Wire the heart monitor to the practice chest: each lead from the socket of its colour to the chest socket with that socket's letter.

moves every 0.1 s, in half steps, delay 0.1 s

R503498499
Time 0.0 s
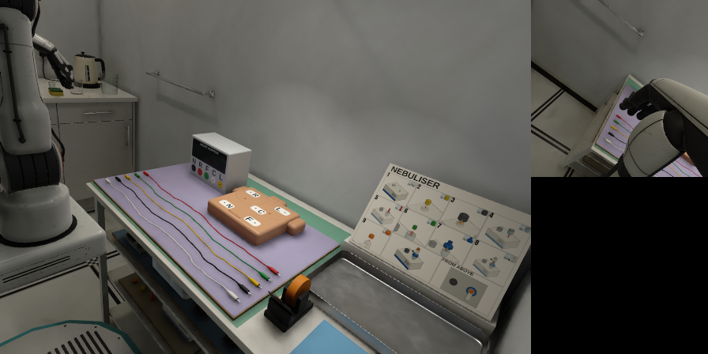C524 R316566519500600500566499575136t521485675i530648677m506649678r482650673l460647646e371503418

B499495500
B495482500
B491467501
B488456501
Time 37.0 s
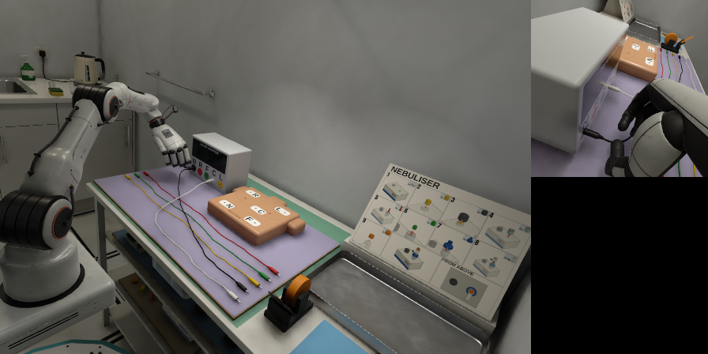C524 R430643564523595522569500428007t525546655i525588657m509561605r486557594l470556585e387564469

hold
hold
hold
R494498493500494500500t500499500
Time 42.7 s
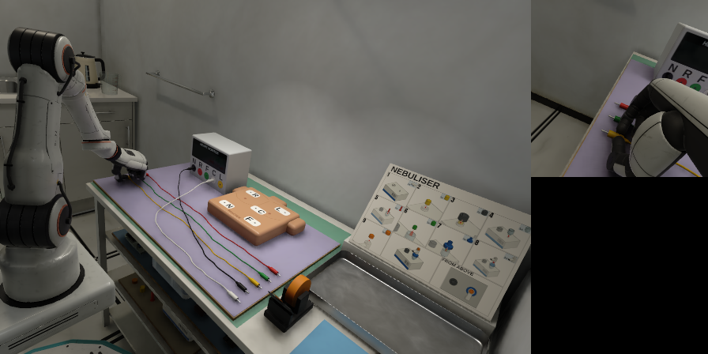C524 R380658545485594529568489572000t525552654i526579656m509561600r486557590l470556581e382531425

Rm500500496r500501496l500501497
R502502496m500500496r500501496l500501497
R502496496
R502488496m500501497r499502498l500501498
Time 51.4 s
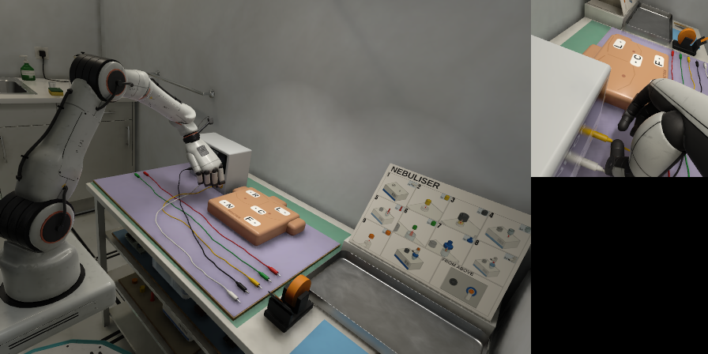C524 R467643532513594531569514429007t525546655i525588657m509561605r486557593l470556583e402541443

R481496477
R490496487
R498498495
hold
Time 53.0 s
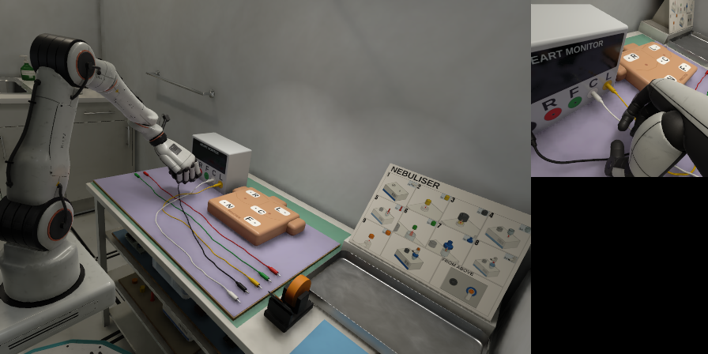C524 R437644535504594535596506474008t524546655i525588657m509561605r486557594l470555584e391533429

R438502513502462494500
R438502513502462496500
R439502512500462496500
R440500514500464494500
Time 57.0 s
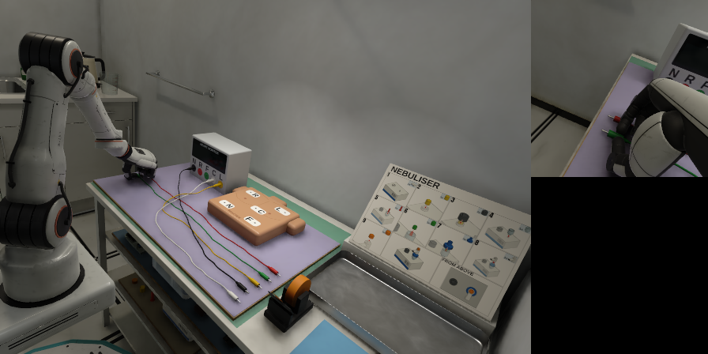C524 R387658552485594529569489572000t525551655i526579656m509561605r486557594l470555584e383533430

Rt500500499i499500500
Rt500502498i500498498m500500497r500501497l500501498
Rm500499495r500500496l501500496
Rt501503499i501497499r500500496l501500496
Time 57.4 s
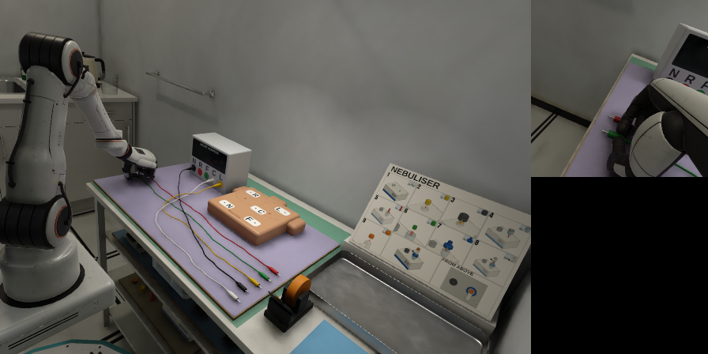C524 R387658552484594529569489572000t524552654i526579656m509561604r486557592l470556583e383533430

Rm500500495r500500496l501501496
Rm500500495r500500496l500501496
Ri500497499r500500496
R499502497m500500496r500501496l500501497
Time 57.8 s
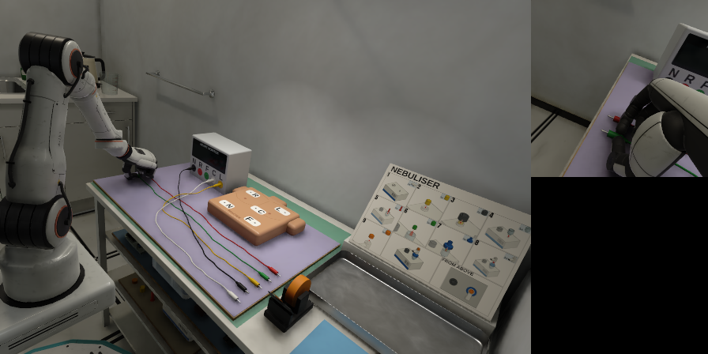C524 R387658552485594529569489572000t525552654i527578656m509561597r486557587l470557578e383533430

R499496497
R502486496t500504499m500501497r499501497l500501498
R505476498t500503499m500502498r499502498l500501498
R510468498500504500500t500502499i500498499m500502500r499502499l501500500
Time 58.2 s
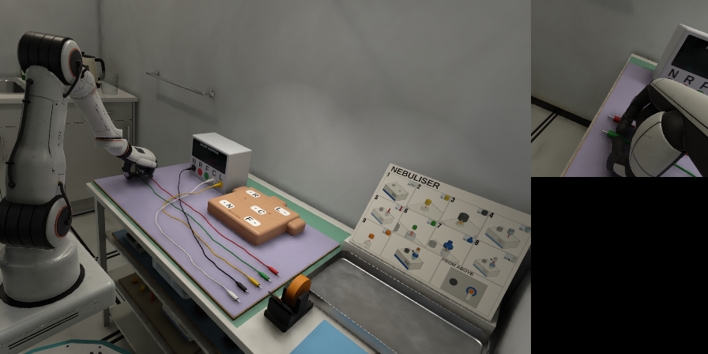C524 R387656552484594529569489572000t525552655i526579656m509562593r486558583l470558575e383533429

R519466495500514500500m500501502r500501501l501499502
R527468492499524502500m500500503r500500502
R534476490499532502500r500500502
R541482491498536499500
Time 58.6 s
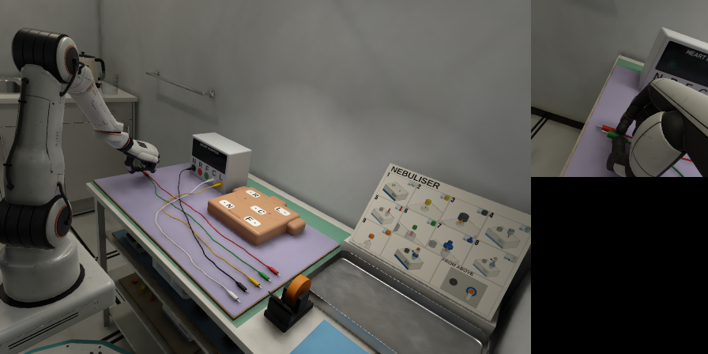C524 R392650551487594531578490562000t525552654i526579656m509563595r486559584l470557576e384531425

R543486490498538499500l500500501
R545490490499538502500t500503499
R547494491499538502500i500497499m500500499r500500499l500500499
R547494491498538499500m500500498r500501498l501501498
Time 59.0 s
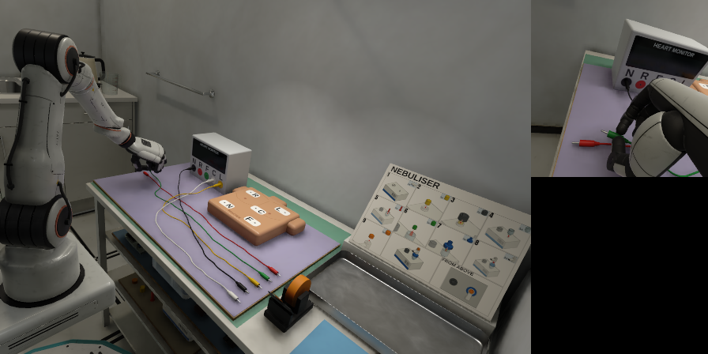C524 R402647550495594533592492538000t524552654i526579656m509563595r486559585l469557577e383531426

R545496490498538499500t501504498i501496498m500500497r500501497
R545498490500538500500l500501498
R547498491500538500500m500501498
R547498491500538500500
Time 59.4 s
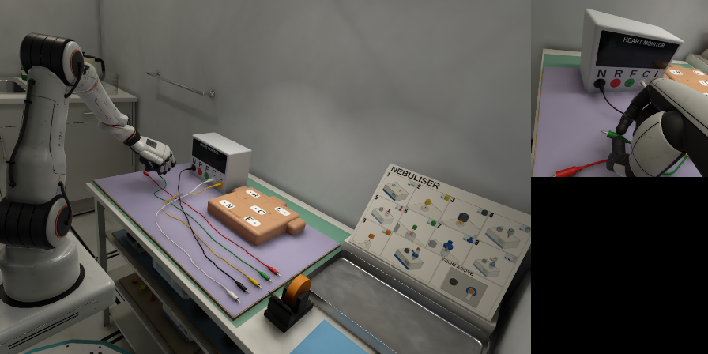C524 R412646548504594533599493510000t525552654i526578656m509563592r486560583l469559575e383533431

R547500491500538500500
R547500491500538500500
R547500491500538500500
R547500491498538499500
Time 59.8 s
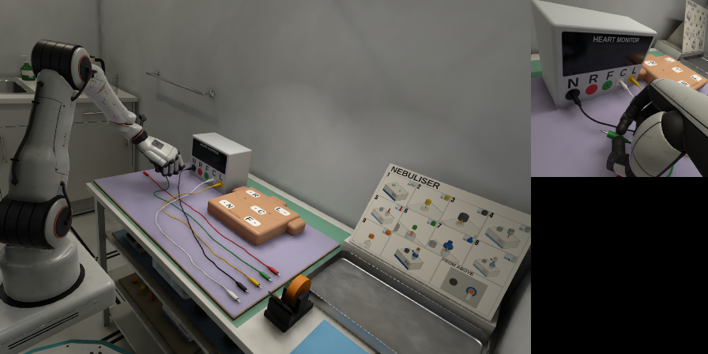C524 R423647546512594531598494482000t525552654i526578656m509564591r486560582l469559574e384536438

R544500492497538501500
R544500492499538502500
R547502491500538500500
R547504491500538500500
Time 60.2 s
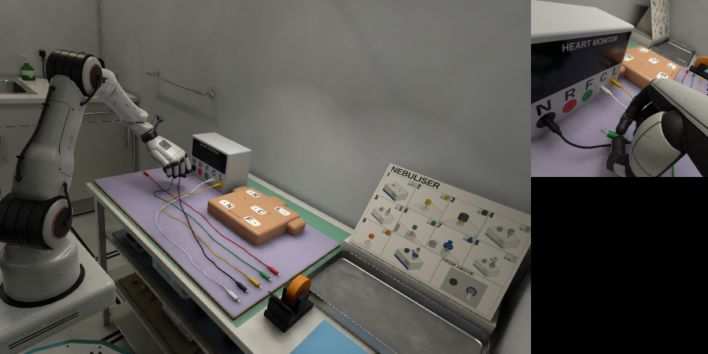C524 R433647544519595525589495454000t525552654i526578656m509564591r486560582l469559574e387541446

R542506493500534500500
R535506495500528500500
R524508495500522500500
R513508495500514500500
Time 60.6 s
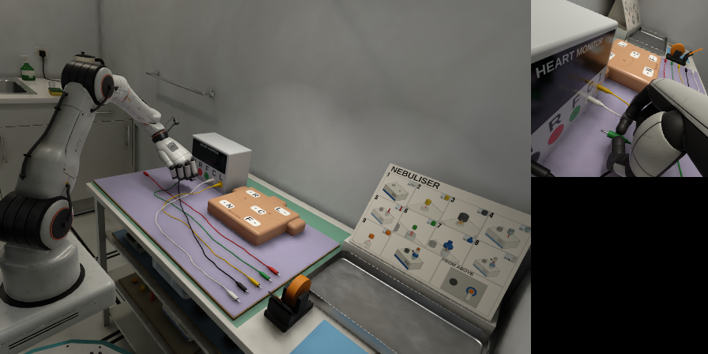C524 R442649543524595520575495434000t525552654i526578656m509564591r486560582l469559574e390547453

R506504496
Rt500503499r499501499l501500500
Ri500497499m500499502r499500501l501499501
Rm500499503r500499502l501499502
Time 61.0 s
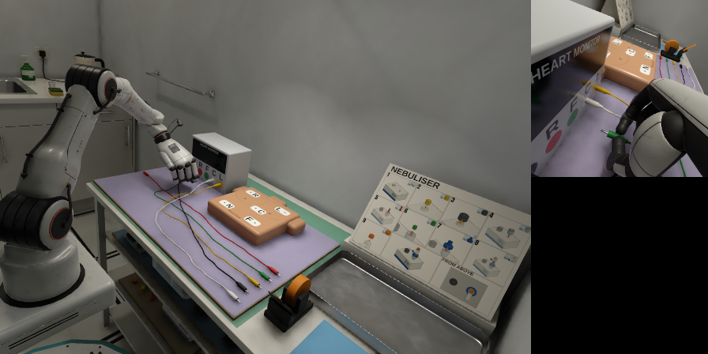C524 R443650542525595519572495431000t525552655i526578656m509564592r486560582l469559574e391549456

R502498501m500499504r500499503l501499503
R510496508500502500500t500506498i501494497m500500502r500500501l501500501
R521496517t501508497i502493496m500501498r500501498l500501499
R529498525499502502500m500501496r500501496l500501497
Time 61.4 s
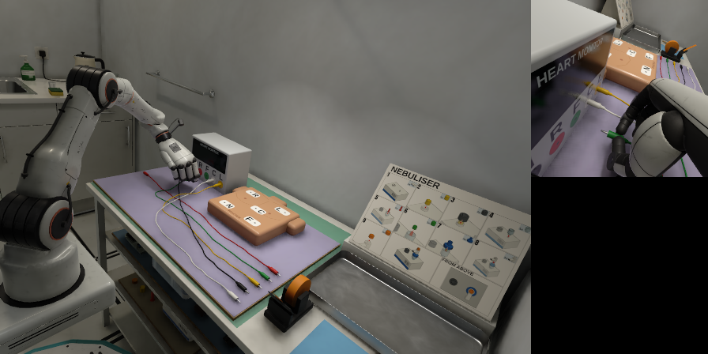C524 R445649544525595519572495430000t525552655i526578657m509562595r486559585l470558577e392550456

R531498530t501509496i502491495l500501497
R526496526t501508496m500501497r500501497
R520496519t501510495i501490494l500501498
R514496512t501509496i501491495m500501498r499501498
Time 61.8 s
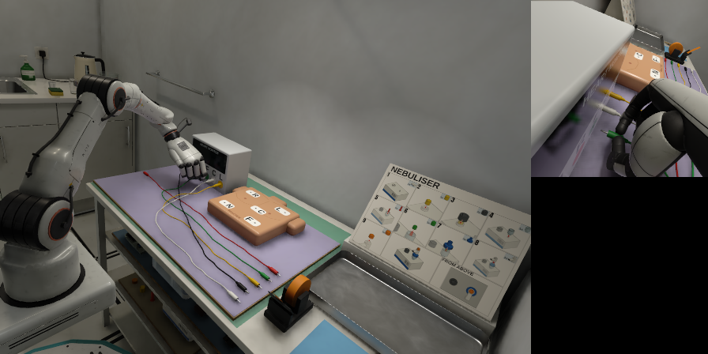C524 R450649550524595518571495430000t525553655i527578657m509564590r486560581l469559573e395556462

R511498509t501507497i501492496m500500499
R508498506
R508498506
R507498505
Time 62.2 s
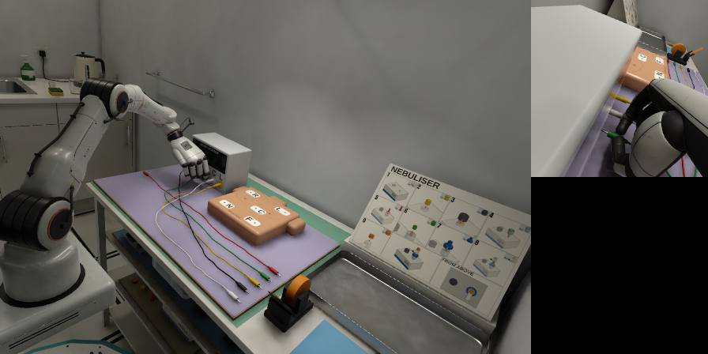C524 R453649553524595518571495430000t525552655i526578657m509564589r485561579l468560572e396558463

R507498505
hold
Rt501508496i502492495
Ri502493496
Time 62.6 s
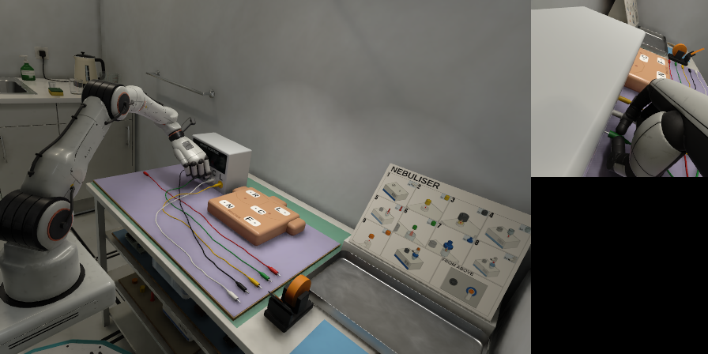C524 R454649554524595518571495430000t525552655i526578657m509564589r485561579l468560572e396559464

hold
R501498498500502500500t501509496i501491495
Rt501511495i501489494
hold
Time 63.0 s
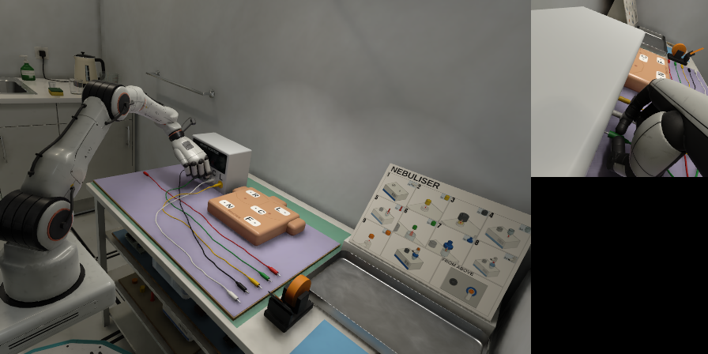C524 R454649554525595518571495430000t525552655i526578657m509564589r485561579l468560572e396559465

R503498499
R504498500
R506498502t502513494i503488493
R507498505t502515492i503485491
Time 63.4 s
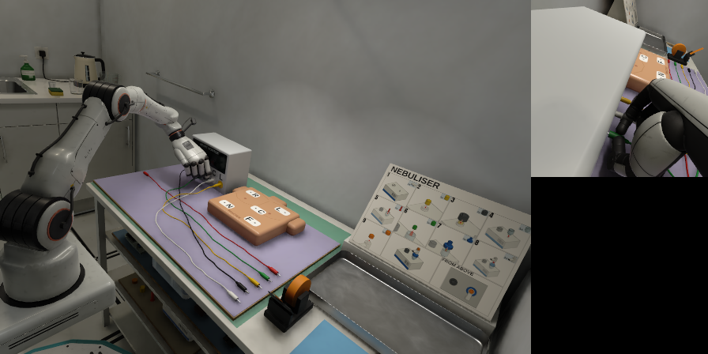C524 R454649554525595518571495430000t524553655i526578657m509564589r485561579l468560572e396560465

R507498505t503517491i504483489
R507498505t504520490i504481488
R508498506t505522488i505479486
R510496506t505524486i505477484
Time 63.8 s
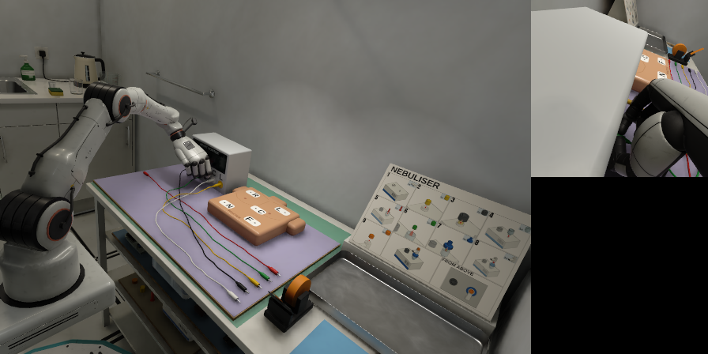C524 R455649555524595517571495429000t523553655i526578657m509564589r485561579l468560572e397561466

R510496506
R510496506
Rt505523487
hold
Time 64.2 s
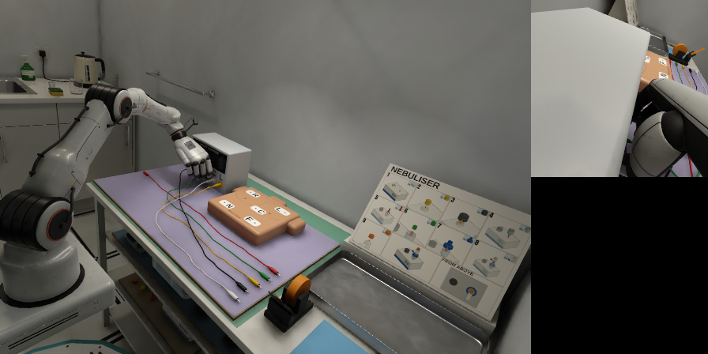C524 R456650556524595517571495429000t523554654i526578657m509564589r485561579l468560572e397562466

hold
R507496505
R508496506
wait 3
R507496503t503512495i502487493
R506496502t501500500i500499500
R503496499t500499500i500501500
Rt500498500i500502500
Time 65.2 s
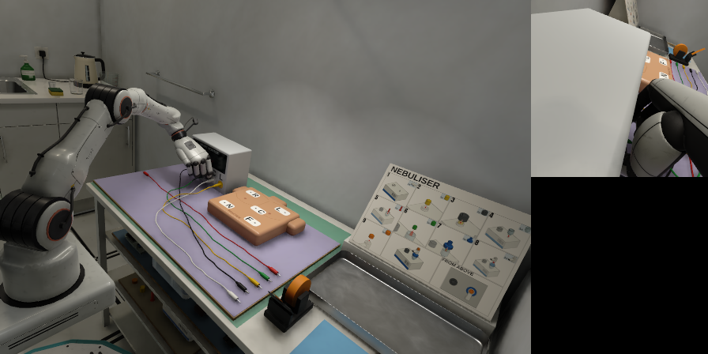C524 R456649556525595518571495429000t522553655i526579657m509564589r485561579l468560572e397562466

Rt500498500i500503500
Rt500497500i500503500
Rt501493500i499507500m500498506r500498505l501498504
Rt502494500i499506499m500497510
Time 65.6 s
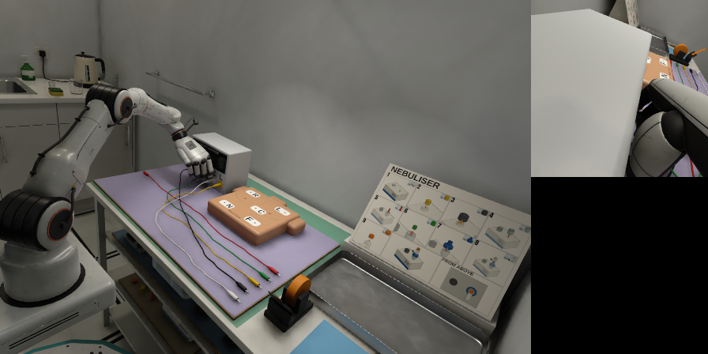C524 R456649556525595518571495429002t522550655i526582657m509564589r485561579l468560572e397562466

Rt502497500m500497511r501496506l501497508
R497496497t501500500m499500509r500499507l501499504
R496486494m499501506
R493476491m500500503r500500506l501500502
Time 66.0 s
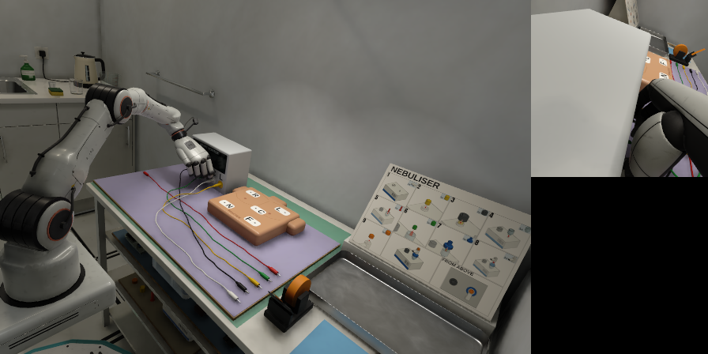C524 R456649556525595518571495430007t524546654i525588656m509561602r486557588l469556580e397562466

R485470483i500499500m500500502r500500503l500500502
R476472475r500500503l500500502
R469480465m500501501r500500502l500500502
R466490462m500501501l501500502
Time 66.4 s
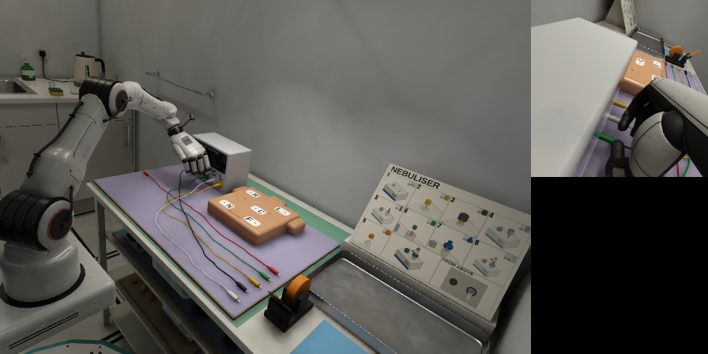C524 R452644552525595518571495430007t524546654i525588657m509561604r486557593l469557582e396557463

R472496469
R481496477l501499501
R491496485l501499501
hold
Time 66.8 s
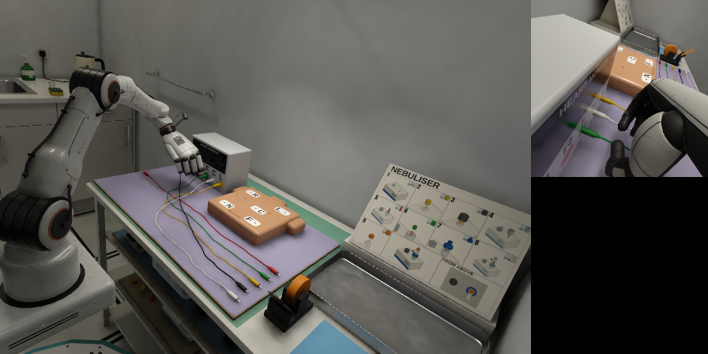C524 R446643546525595518571495430007t524546654i525587657m509562605r486557594l470556584e393551457

Rl500500501
hold
R499498497500498500500
R494498500500494500500
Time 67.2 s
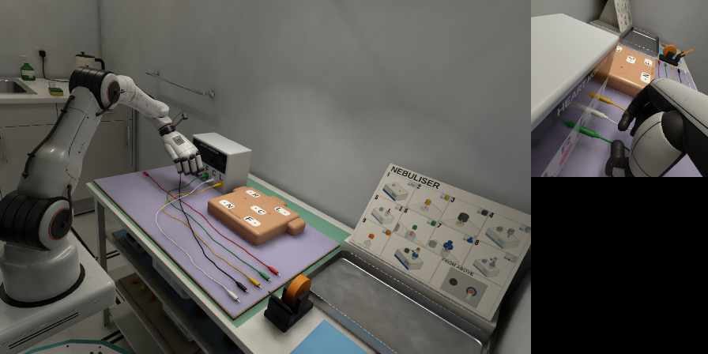C524 R446643546525595518571495430007t524546654i525587657m509562605r486557594l469556585e393551457

R485500500500488500500
R476500501501480498500
R469500502501474498500
R462500502501468498500
